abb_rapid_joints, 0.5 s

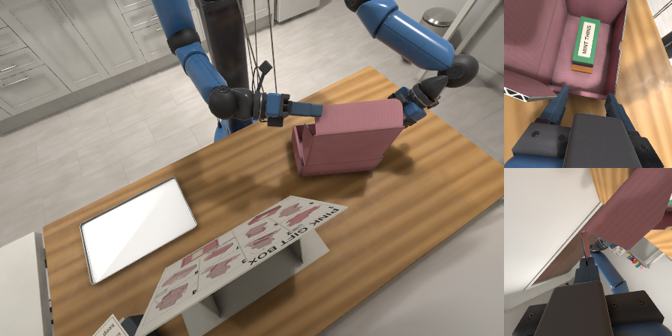R joints 2 -4 104 77 -61 51, 532 -42 260, 54 83 -11, -54 25 -80, 2. L joints 9 36 48 28 -101 -121, 578 188 96, -21 -50 -84, -92 40 -1, 68. Torso joints 785. Base. Camera 811 -344 692, -45 19 -87, 49 87 -6
T_ROB_R: MoveAbsJ [2.2,-3.8,104.0,77.0,-61.2,51.2], vmax, fine, tool0;
T_ROB_R: g_MoveTo 2.0;
T_ROB_L: MoveAbsJ [8.6,35.6,47.9,28.0,-100.8,-121.4], vmax, fine, tool0;
T_ROB_L: g_MoveTo 68.4;
Set_torso [785.5];
Set_base [0.0,0.0,0.0];

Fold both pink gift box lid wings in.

T_ROB_R: MoveAbsJ [2.3,-3.9,103.6,76.3,-61.4,52.2], vmax, fine, tool0;
T_ROB_R: g_MoveTo 0.0;
T_ROB_L: MoveAbsJ [8.0,36.8,44.8,27.8,-99.2,-122.3], vmax, fine, tool0;
Set_base [0.1,-0.1,0.0];
